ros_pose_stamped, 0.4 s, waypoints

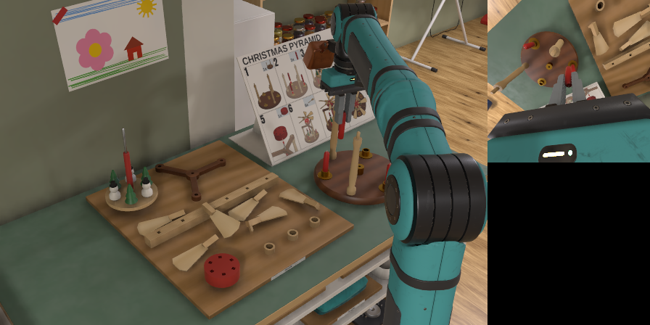R 401 -501 210, 0 1 -100, 60 80 1, 12. Camera -6 620 848, 43 -72 -55, -86 -52 0
pose: {position: {x: 0.4014, y: -0.5014, z: 0.2102}, orientation: {x: -0.316, y: -0.949, z: -0.006, w: 0.000}}
gripper: {position: 0.0123}

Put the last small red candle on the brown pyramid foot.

pose: {position: {x: 0.3867, y: -0.6630, z: 0.1307}, orientation: {x: -0.374, y: -0.928, z: -0.004, w: -0.001}}
gripper: {position: 0.0003}
